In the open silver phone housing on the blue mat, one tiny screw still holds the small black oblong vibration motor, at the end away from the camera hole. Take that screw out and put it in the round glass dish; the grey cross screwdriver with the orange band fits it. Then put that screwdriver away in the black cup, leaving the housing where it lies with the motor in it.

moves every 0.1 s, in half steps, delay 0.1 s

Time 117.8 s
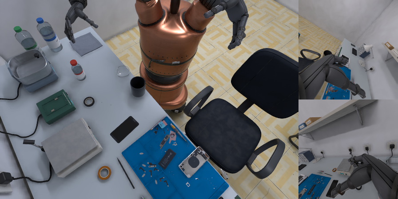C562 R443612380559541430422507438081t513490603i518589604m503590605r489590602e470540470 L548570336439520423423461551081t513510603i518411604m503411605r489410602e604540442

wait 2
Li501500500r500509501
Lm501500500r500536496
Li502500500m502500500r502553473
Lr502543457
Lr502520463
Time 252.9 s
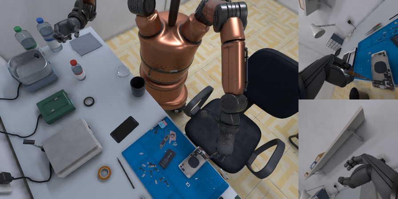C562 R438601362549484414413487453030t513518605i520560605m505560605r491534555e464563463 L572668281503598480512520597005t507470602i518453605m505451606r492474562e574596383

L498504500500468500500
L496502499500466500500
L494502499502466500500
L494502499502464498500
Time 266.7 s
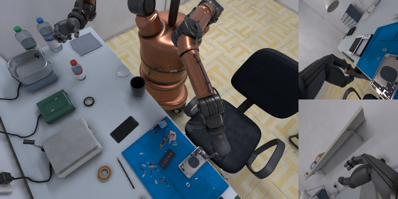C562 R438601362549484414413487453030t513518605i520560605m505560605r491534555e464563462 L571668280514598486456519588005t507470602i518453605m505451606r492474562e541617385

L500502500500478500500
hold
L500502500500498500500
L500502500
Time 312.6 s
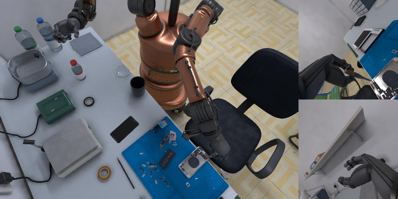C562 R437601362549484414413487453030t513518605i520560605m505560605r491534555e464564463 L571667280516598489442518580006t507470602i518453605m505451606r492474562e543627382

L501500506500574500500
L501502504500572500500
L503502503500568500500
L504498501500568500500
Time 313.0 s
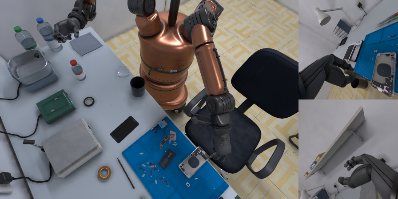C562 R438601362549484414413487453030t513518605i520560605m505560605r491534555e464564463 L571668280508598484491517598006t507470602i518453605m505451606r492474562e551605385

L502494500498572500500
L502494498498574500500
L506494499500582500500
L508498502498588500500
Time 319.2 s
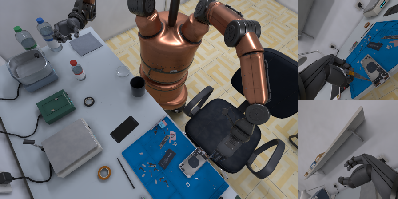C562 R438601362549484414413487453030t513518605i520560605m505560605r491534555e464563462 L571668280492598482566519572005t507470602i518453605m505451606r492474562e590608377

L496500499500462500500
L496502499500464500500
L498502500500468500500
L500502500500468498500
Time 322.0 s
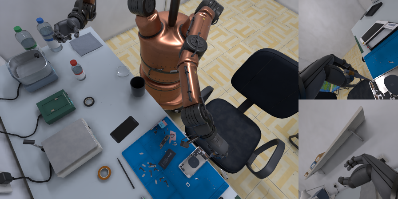C562 R438601362549484414413487453030t513518605i520560605m505560605r491534555e464563463 L571668281519598490420522555005t507470602i518453605m505451606r492474562e550631378

hold
hold
L500496500
L500492498502504500500
L499492494504524501500
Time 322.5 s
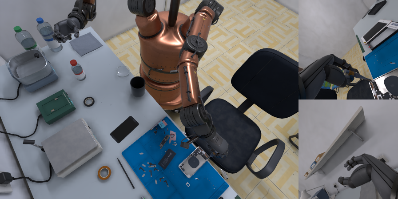C562 R438601362549484414413487453030t513518605i520560605m505560605r491534555e464563463 L571668281519598489419522554006t507470602i518453605m505451606r492474562e550631378

L500494492508546500500e448476529
L497496495509558498500e455462529
L501496496505566497500
L502500500502572498500
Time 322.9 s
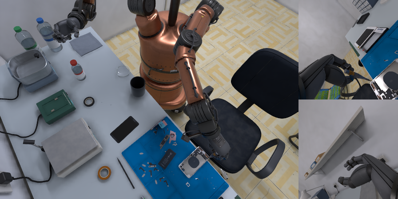C562 R437601362549484414413487453030t513518605i520560605m505560605r491534555e463563462 L571667280516598489437519576006t507470602i518453605m505451606r492474562e543626382

L503498503500574500500
L501502504500574500500
L501502504500572498500
L502498502500572498500e640440487
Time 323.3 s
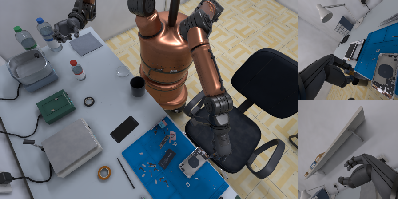C562 R437601362549484414413487453030t513518605i520560605m505560605r491534555e464564463 L571668280509598484485517597006t507470602i518453605m505451606r492474562e551605385

L504494501500574500500
L504492499498578502500e623508481
L507494497498586502500
L508498502498586502500
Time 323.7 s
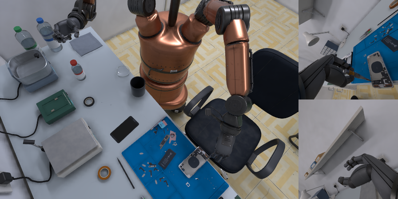C562 R438601362549484414413487453030t513518605i520560605m505560605r491534555e464564463 L570668281500598481538518591006t507470602i518453605m505451606r492474562e579598382

L511502507494580499500
L508502510492572500500
L506502510494548501500
L505502505498520500500
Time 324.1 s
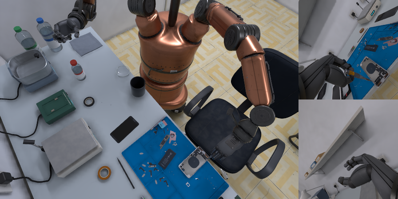C562 R438601362549484414413487453030t513518605i520560605m505560605r491534555e464564463 L571667281488597480583521553006t507470602i518453605m505451606r492474562e591614375

L502500502
hold
hold
hold
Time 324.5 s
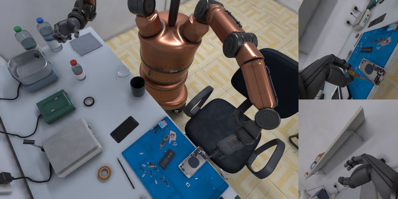C562 R438601362549484414413487453030t513518605i520560605m505560605r491534555e464564463 L571667282487597480587521545006t507470602i518453605m505451606r492474562e592619374

hold
L500502502
L500504502
L500502502
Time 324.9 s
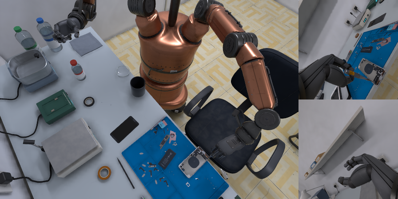C562 R438601362549484414413487453030t513518605i520560605m505560605r491534555e464564463 L571668282487597480587521545006t507470602i518453605m505451606r492474562e592619374

hold
L500502500
L500504500
hold
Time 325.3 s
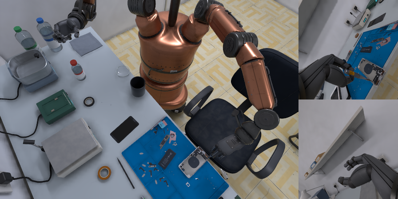C562 R438601362549484414413487453030t513518605i520560605m505560605r491534555e464564463 L571668282487597480587521545005t507470602i518453605m505451606r492474562e592619374

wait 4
L500498500
L500494500
hold
L500498500
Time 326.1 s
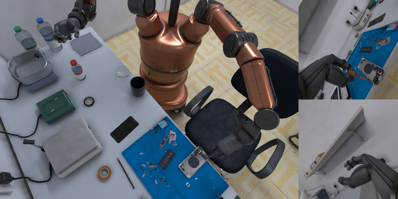C562 R438601362549485414413487453030t513518605i520560605m505560605r491534555e464564463 L571668282487597480587521545006t507470602i518453605m505451606r492474562e592619374

hold
hold
L500502500
L500504500
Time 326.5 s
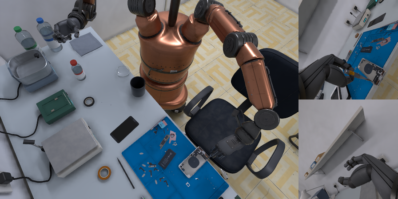C562 R438601362549484414413487453030t513518605i520560605m505560605r491534555e464564463 L571668282487597480587521545006t507470602i518453605m505451606r492474562e592619374

hold
hold
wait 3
L499502494506480501500
L498500489510460500500
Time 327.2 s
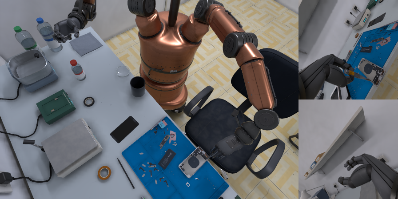C562 R438601362549484414413487453030t513518605i520560605m505560605r491534555e464564463 L571668282487597480586521546005t507470602i518453605m505451606r492474562e592619374

L496500491508454500500
L497502495504456501500
L500502500502458500500
L500500502500460500500
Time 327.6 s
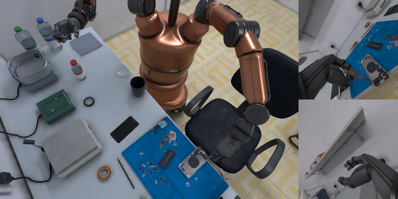C562 R438601362549484414413487453030t513518605i520560605m505560605r491534555e464564463 L571668280492598482566518573005t507470602i518453605m505451606r492474562e589608377

L498502500500464500500
L498502500500466500500
L498502500500466498500
L498502500500468498500
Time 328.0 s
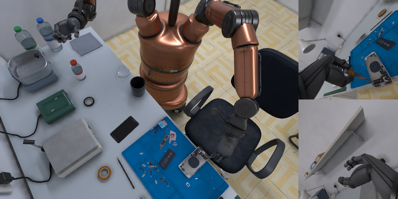C562 R438601362549484414413487453030t513518605i520560605m505560605r491534555e464564463 L571668280497598481544518588005t507470602i518453605m505451606r492474562e584600381

L496502499500470500500
L498502500500470500500
L498502500500472500500
L498502500500474500500
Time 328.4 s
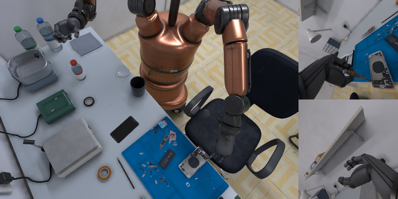C562 R438601362549484414413487453030t513518605i520560605m505560605r491534555e464564463 L571668280502598481523518596005t507470602i518453605m505451606r492474562e575597382

L498502500500474500500
L496502499500474500500
L496502499500474500500
L497502497500474498500
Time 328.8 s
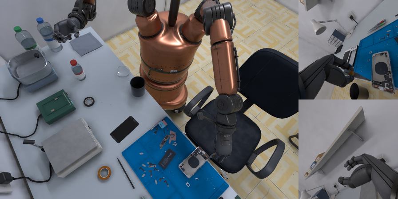C562 R438601362549484414413487453030t513518605i520560605m505560605r491534555e464564463 L571668280506598481503519598005t507470602i518453605m505451606r492474562e564599384

L497502497502474498500
L496502499502474500500
L498502502500472500500
L496502499500472500500
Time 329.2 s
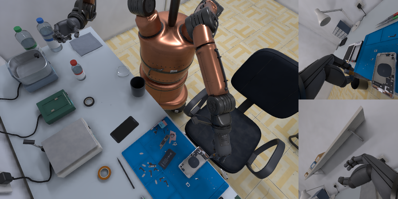C562 R438601362549484414413487453030t513518605i520560605m505560605r491534555e464564463 L571668280509598483484518597005t507470602i518453605m505451606r492474562e552605385

L496502499500472500500
L498502500500470500500
L496502499500468500500
L496502499502466498500
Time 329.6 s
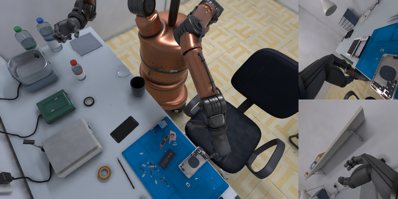C562 R438601362549484414413487453030t513518605i520560605m505560605r491534555e464564463 L571668280513598485463518591005t507470602i518453605m505451606r492474562e543614385

L498502500500464498500
L500502498500464500500
L500502498500462502500
L502502500498458502500
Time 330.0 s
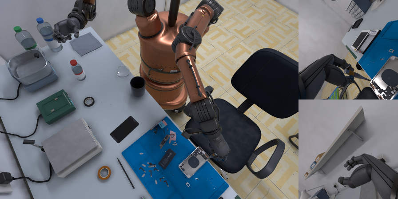C562 R437601362549484414413487453030t513518605i520560605m505560605r491534555e464564463 L571668280516598490440518578005t507470602i518453605m505451606r492474562e542625383

L503502507494456501500
L502502511489458502500
L502502509491474502500
L501502504
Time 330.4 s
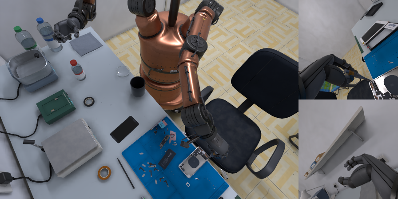C562 R438601362549484414413487453030t513518605i520560605m505560605r491534555e464564463 L571668281519598489419522555005t507470602i518453605m505451606r492474562e550631378

hold
L500502500500500500500
hold
hold
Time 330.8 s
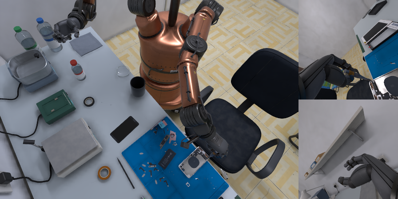C562 R438601362549484414413487453030t513518605i520560605m505560605r491534555e464564463 L571668281519597489418522553005t507470602i518453605m505451606r492474562e550632378

L500496498
L500492498502504502500
L499492494506526501500
L497494493509548498500e447476527
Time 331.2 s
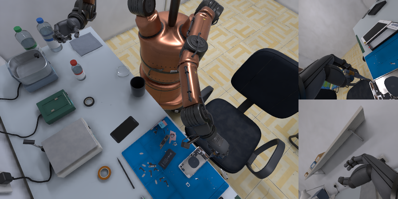C562 R438601362549485414413487453030t513518605i520560605m505560605r491534555e464564463 L571668281518598489420521556006t507470602i518453605m505451606r492474562e550631378

L497496493509558496500
L499496496505566497500
L502498500502572500500
L503500505500574500500
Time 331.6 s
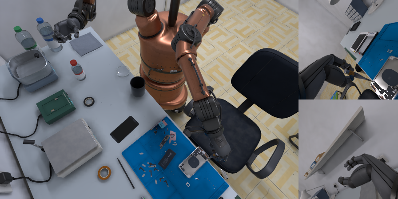C562 R438601362549485414413487453030t513518605i520560605m505560605r491534555e464564463 L571667279514598487454518587006t507470602i518453605m505451606r492474562e542623383

L503502505500572500500
L503502503500572498500
L502498502500574498500e640438487
L502494500500576500500
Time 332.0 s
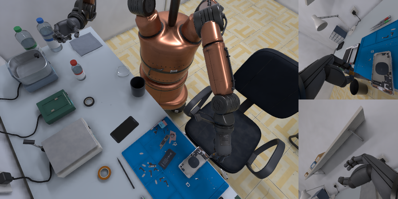C562 R438601362549484414413487453030t513518605i520560605m505560605r491534555e464564463 L571668280506598483505517598006t507470602i518453605m505451606r492474562e558601384

L504492499500580502500
L506494499500586502500
L508496502496588501500e570568471
L508500508492582500500
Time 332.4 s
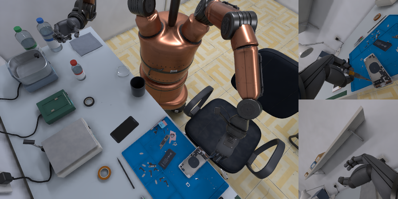C562 R438601362549484414413487453030t513518605i520560605m505560605r491534555e464564463 L570667280495598482560518578006t507470602i518453605m505451606r492474562e583601380

L506502512490572500500
L508504510494544499500
hold
hold
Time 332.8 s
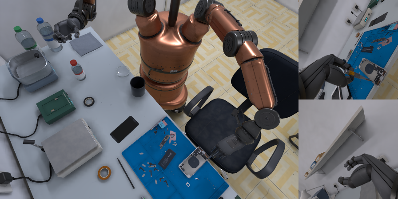C562 R438601362549485414413487453030t513518605i520560605m505560605r491534555e464563462 L571667282487597480587521545006t507470602i518453605m505451606r492474562e591617374

hold
hold
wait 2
L500502500
L500504500
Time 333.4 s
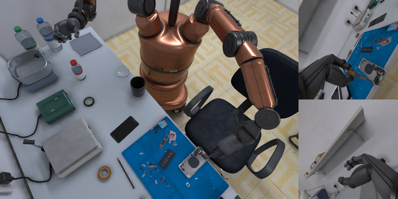C562 R438601362549484414413487453030t513518605i520560605m505560605r491534555e464563462 L571667282487597480586521546006t507470602i518453605m505451606r492474562e592618374

hold
hold
L500502502
L500504500
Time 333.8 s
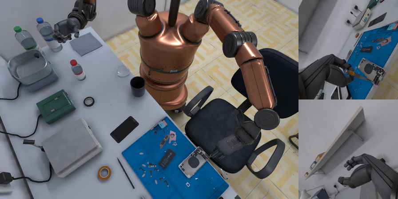C562 R438601362549484414413487453030t513518605i520560605m505560605r491534555e464563462 L571668282487597480586521546006t507470602i518453605m505451606r492474562e592618374

L500502500
hold
hold
hold
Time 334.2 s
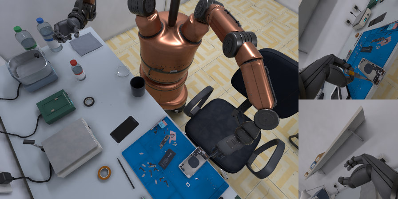C562 R438601362549484414413487453030t513518605i520560605m505560605r491534555e464563462 L571668282487597480586521546005t507470602i518453605m505451606r492474562e592618374

hold
hold
L500498500
L500494500
hold
L500498500
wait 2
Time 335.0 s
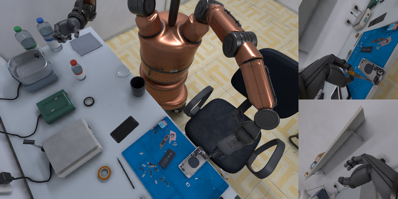C562 R438601362549484414413487453030t513518605i520560605m505560605r491534555e464563462 L571668282487597480586521546006t507470602i518453605m505451606r492474562e592618374

L500502500
L500504500
hold
hold
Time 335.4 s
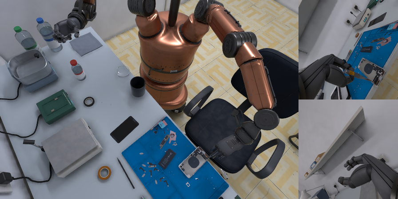C562 R438601362549484414413487453030t513518605i520560605m505560605r491534555e464563463 L571668282487597480586521546005t507470602i518453605m505451606r492474562e592619374

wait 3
L499502494506482501500
L498500489510462500500
L496500491508454500500
L497502497504456501500
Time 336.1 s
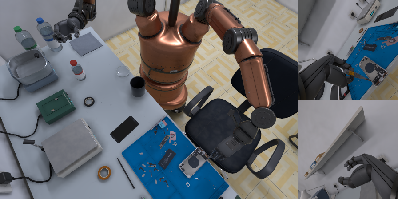C562 R438601362549484414413487453030t513518605i520560605m505560605r491534555e464563462 L571668280490598483577519561005t507470602i518453605m505451606r492474562e590615375

L498502500502458500500
L500500500500460500500
L498502500500462500500
L498502500500464500500
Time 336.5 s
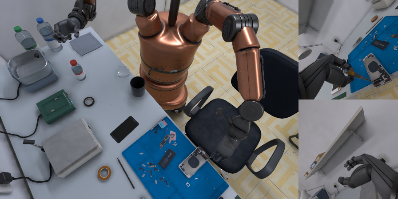C562 R438601362549484414413487453030t513518605i520560605m505560605r491534555e464563462 L571668280495598481554519582005t507470602i518453605m505451606r492474562e585603379

L498500500500468500500
L498502500500470498500
L498502500500470498500
L498502500500472500500
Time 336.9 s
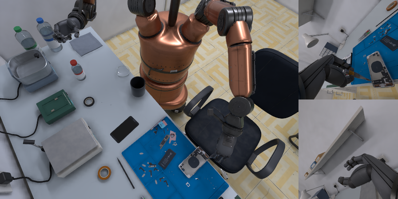C562 R438601362549484414413487453030t513518605i520560605m505560605r491534555e464563462 L571668280500598481533518593005t507470602i518453605m505451606r492474562e579598381

L498502500500472500500
L498502500500472500500
L496502499500474500500
L498502500500474500500
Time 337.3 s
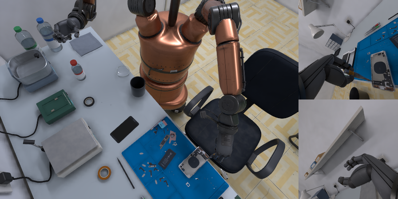C562 R438601362549484414413487453030t513518605i520560605m505560605r491534555e464563463 L571668280504598481513518597005t507470602i518453605m505451606r492474562e569598383

L498502500502474500500
L496502499502474500500
L496502499500474498500
L496502499500474498500
